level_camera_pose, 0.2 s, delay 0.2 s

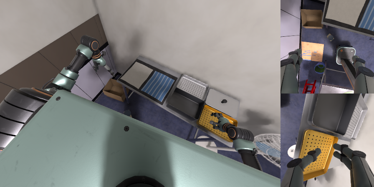R 548 711 149, 20 84 51, 13 -54 83, 31, tips 0 -25 146, 12 23 147, -12 23 147. L -274 565 474, 0 100 0, 93 0 -37, 126, tips 0 75 145, 12 -74 147, -12 -74 147. Base. Camera 1687, 0 89 45, 100 0 0
R637678287520584551513446583031t500500500i500500500m500500500 L432641369500600500593500463126t500500500i500500500m500500500 B500500500

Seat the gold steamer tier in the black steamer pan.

R650689272530579554534439571032
